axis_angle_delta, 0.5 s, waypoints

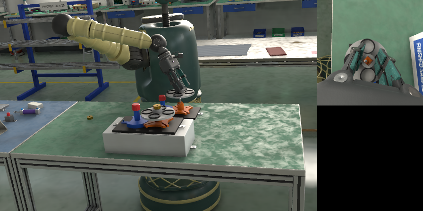R 600 -18 150, 32 38 -86, 77 -64 0, 37. Base. Camera 2404 -279 721, -94 7 -34, 11 99 -9

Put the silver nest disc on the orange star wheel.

position: -0.5 -0.2 -0.2; rotation: 0.31 0.63 0.71 0.8; gripper: 2.7
base: 0.0 0.0 0.0
